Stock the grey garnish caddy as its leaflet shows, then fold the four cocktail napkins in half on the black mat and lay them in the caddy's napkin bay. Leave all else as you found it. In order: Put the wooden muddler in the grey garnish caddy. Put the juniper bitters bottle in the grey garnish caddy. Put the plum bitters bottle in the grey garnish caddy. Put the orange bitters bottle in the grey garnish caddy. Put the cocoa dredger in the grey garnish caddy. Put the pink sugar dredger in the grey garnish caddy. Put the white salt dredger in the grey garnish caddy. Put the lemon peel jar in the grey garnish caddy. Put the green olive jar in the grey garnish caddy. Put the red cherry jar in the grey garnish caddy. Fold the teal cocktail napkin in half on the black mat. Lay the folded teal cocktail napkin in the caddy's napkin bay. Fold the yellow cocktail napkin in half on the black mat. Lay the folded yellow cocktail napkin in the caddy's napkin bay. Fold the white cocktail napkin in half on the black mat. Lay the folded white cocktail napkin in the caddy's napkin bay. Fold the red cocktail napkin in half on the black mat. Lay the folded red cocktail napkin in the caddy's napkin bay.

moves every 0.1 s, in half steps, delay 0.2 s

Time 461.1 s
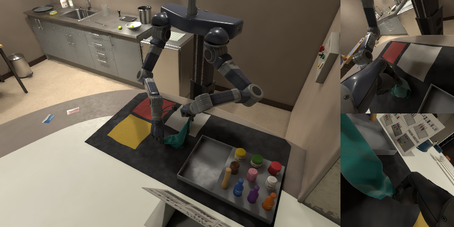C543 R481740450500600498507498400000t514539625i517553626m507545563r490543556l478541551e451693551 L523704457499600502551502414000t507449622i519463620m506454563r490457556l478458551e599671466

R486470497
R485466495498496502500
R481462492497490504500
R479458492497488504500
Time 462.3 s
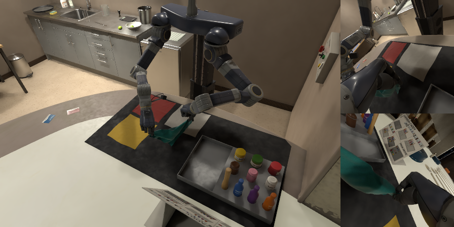C543 R468715443496600491523493403000t514539625i517553626m507545563r490543556l478541551e441683545 L523704457499600502551502414000t507449622i519463620m506454563r490457556l478458551e599671466

R481464494497492504500
R485468495498494502500
R489472496498494502500
R490478498498496502500
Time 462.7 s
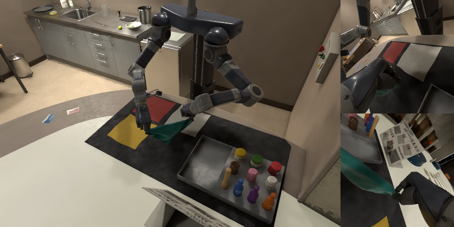C543 R464708441494599490529492405000t514539625i517553626m507545563r490543556l478541551e439680544 L523704457499600502551502414000t507449622i519463620m506454563r490457556l478458551e599671466

R494486501498498502500
hold
hold
R499498504
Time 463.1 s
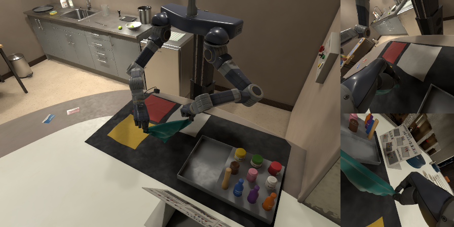C543 R462704440493599488532491406000t514539625i517553626m507545563r490543556l478541551e438678543 L523704457499600502551502414000t507449622i519463620m506454563r490457556l478458551e599671466

hold
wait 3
R496500509 L496500511
R490502519 L492502519
R485504528498498500500 L489504528
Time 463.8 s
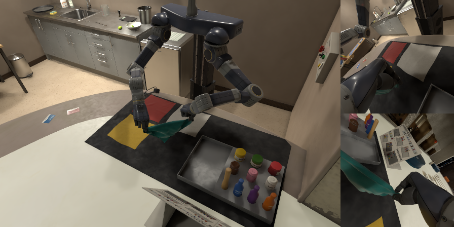C543 R462704440493599488532491406000t514539625i517553626m507545563r490543556l478541551e438678543 L523704457499600502551502414000t507449622i519463620m506454563r490457556l478458551e599671466

R481504535 L487504536
R480506541498500502500 L484506544
R477506545498500502500 L481506547
R475506544498500502500e486520542 L481506547
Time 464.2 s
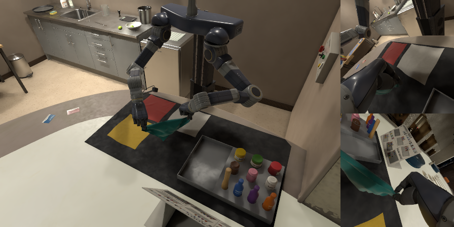C543 R459705446493599487532490406000t514539625i517553626m507545563r490543556l478541551e436682550 L521705463499600502551502414000t507449622i519463620m506454563r490457556l478458551e598674467

R475508544498500502500e488518543 L481506547e494508501
R477508545498500502500 L481508545
R475508544498498502500 L481508545
R475508546498498502500 L483508548
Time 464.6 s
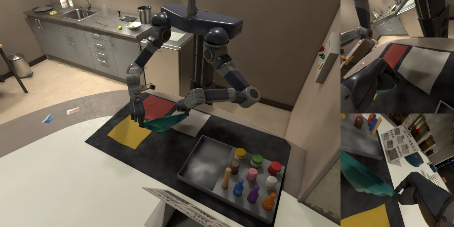C543 R454707454492599485532488406000t514539625i517553626m507545563r490543556l478541551e434686557 L517707472500600501551501414000t507449622i519463620m506454563r490457556l478458551e597676468

R477508545498500502500 L481506547
R478508543498500502500 L481508545
R479512537 L485512538
R486520518 L492520519
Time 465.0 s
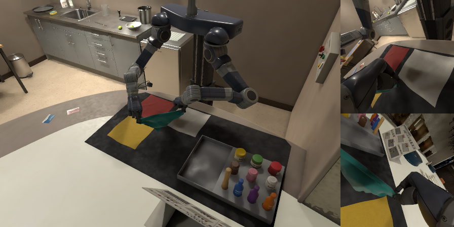C543 R449709463491598483533487407000t514539625i517553626m507545563r490543556l478541551e434691567 L513709481500600501551501414000t507449622i519463620m506454563r490457556l478458551e595679469

R496526497 L500526498
R505528485 L507528485
R508526479 L508526479
R508524479 L508526477e506496501
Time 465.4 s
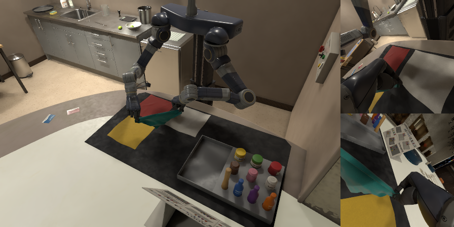C543 R446714466491598482533486407000t514539625i517553626m507545563r490543556l478541551e436694571 L511714485500600502552502414000t507449622i519463620m506454563r490457556l478458551e594682471

R506522479 L508524477
R506522477 L510522478
R506520477 L508520477
R508520477 L508520477
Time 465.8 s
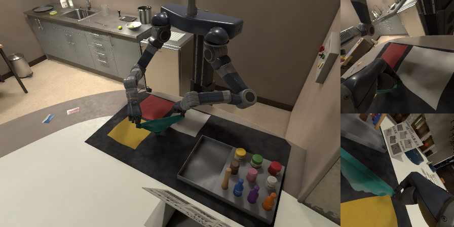C543 R447719462490598483533487407000t514539625i517553626m507545563r490543556l478541551e437694568 L512719480499600502551502414000t507449622i519463620m506454563r490457556l478458551e596682472

R508520477 L508520477
R506522477 L508522477
R506522477 L508522477
R506520477 L508522479
